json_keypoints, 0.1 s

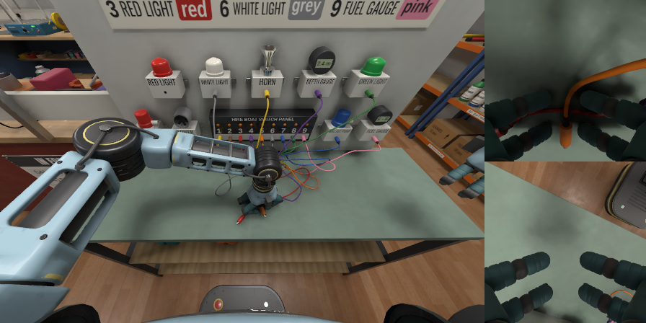R 344 -511 166, -1 0 -100, -43 90 1, 26, tips 19 -21 109, 19 21 109, -19 21 109, -19 -20 109. L 382 -59 -7, 0 0 -100, 34 -94 0, 25, tips 19 21 109, 19 -21 109, -19 -21 109, -19 20 109. Base. Head 0 48. Camera 132 -2 502, 67 0 -74, 0 -100 0
{"right": {"points": [345.1, -511.4, 286.0, 353.6, -531.7, 165.9, 334.2, -490.4, 166.2], "thumb": [18.6, -21.1, 109.4], "index": [18.6, 20.8, 109.2], "middle": [-18.6, 20.8, 108.9], "ring": [-18.6, -20.5, 109.0]}, "left": {"points": [381.9, -59.3, 112.8, 389.5, -80.7, -7.2, 374.1, -38.2, -7.3], "thumb": [18.6, 20.8, 109.0], "index": [18.6, -20.7, 109.0], "middle": [-18.6, -20.5, 109.0], "ring": [-18.6, 20.3, 109.1]}, "base": [0.0, 0.0, 0.000], "head": [-0.001, 0.838]}

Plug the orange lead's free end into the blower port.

{"right": {"points": [345.2, -511.6, 285.8, 353.6, -531.8, 165.6, 334.3, -490.7, 165.9], "thumb": [18.6, -21.1, 109.0], "index": [18.6, 20.6, 109.1], "middle": [-18.6, 21.2, 109.4], "ring": [-18.6, -20.3, 108.9]}, "left": {"points": [381.0, -59.5, 109.9, 388.4, -80.2, -10.0, 373.5, -39.3, -10.1], "thumb": [18.6, 18.2, 108.9], "index": [18.6, -18.2, 108.9], "middle": [-18.6, -18.1, 109.1], "ring": [-18.6, 17.8, 109.2]}, "base": [0.1, 0.0, 0.000], "head": [-0.003, 0.837]}
